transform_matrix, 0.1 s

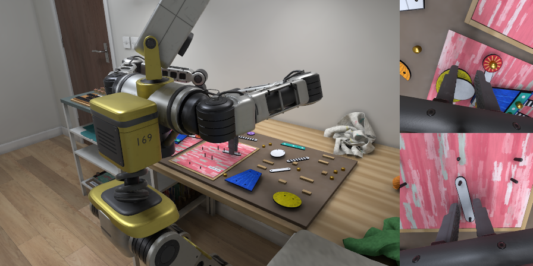R 367 -9 35, 0 0 -100, 96 29 0, 22. L 421 221 67, 0 -1 -100, -97 -26 0, 27. Base. Camera -427 -668 555, 63 67 -40, 72 -70 -3
right matrix: -0.291 0.957 0.001 0.367 0.957 0.291 0.000 -0.009 0.000 0.001 -1.000 0.035; gripper: 0.022
left matrix: 0.256 -0.967 0.000 0.421 -0.967 -0.256 -0.006 0.221 0.006 0.001 -1.000 0.067; gripper: 0.027
base: 0.000 0.000 0.000

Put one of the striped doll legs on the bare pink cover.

right matrix: -0.289 0.957 0.000 0.367 0.957 0.289 -0.001 -0.009 -0.001 0.000 -1.000 0.053
left matrix: 0.256 -0.967 0.000 0.424 -0.967 -0.256 -0.006 0.216 0.006 0.001 -1.000 0.068
